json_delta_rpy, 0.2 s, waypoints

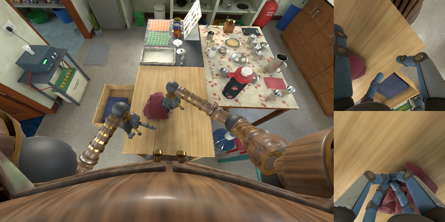R 565 -15 172, 0 0 -100, 0 100 0, 5, tips 0 -10 175, 12 -2 176, 1 15 174, -11 -1 175. L 354 240 256, 0 0 -100, -100 1 0, 60, tips 0 40 179, 144 0 160, 0 -40 179, -145 0 159. Base. Camera 97 4 1078, 44 2 -90, 4 -100 0

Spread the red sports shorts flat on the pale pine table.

{"right": {"position": {"x": 0.1, "y": -2.2, "z": 17.6}, "rotation": {"roll": 0.3, "pitch": 0.3, "yaw": 0.0}, "grip": 0.00, "thumb": {"thumb_x": 0.0, "thumb_y": 11.9, "thumb_z": -7.7}, "index": {"index_x": -23.4, "index_y": 2.3, "index_z": -15.4}, "middle": {"middle_x": -1.0, "middle_y": -19.5, "middle_z": -12.2}, "ring": {"ring_x": 22.0, "ring_y": 1.0, "ring_z": -14.9}}, "left": {"position": {"x": 0.1, "y": -0.7, "z": 0.0}, "rotation": {"roll": -0.2, "pitch": -0.1, "yaw": 0.0}, "grip": 0.30, "index": {"index_x": 2.7, "index_y": 0.0, "index_z": -2.3}, "middle": {"middle_x": 0.0, "middle_y": 0.2, "middle_z": 0.0}, "ring": {"ring_x": -1.7, "ring_y": 0.0, "ring_z": -0.9}}, "base": {"forward": 0.3, "left": 0.0, "turn_left": 0.0}}
